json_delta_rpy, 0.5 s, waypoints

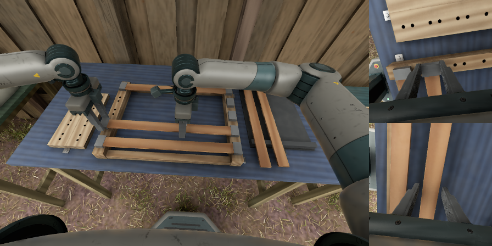R 484 32 53, 0 3 -100, 100 0 0, 54. L 485 342 68, 0 2 -100, 100 0 0, 44. Base. Head 3 54. Camera 128 8 577, 59 3 -81, 5 -100 0

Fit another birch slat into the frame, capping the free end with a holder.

{"right": {"position": {"x": 3.9, "y": -21.5, "z": 35.3}, "rotation": {"roll": -0.1, "pitch": 0.1, "yaw": -5.0}}, "left": {"position": {"x": 0.6, "y": -9.6, "z": 0.4}, "rotation": {"roll": -0.9, "pitch": 0.0, "yaw": -0.2}, "grip": 0.27}, "base": {"forward": 0.0, "left": 0.1, "turn_left": 0.0}}
